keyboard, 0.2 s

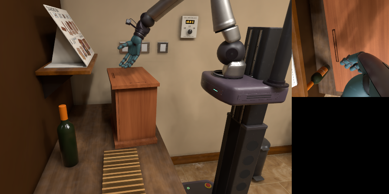R -125 161 969, -59 40 -70, 1 88 48, 95, tips 15 -8 124, 21 102 125, 4 102 125, -13 102 122, -28 100 105. Base. Camera 631, 1 37 93, 100 -2 0

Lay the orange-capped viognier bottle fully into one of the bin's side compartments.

> a3 f2 s19 k5 e4 l2
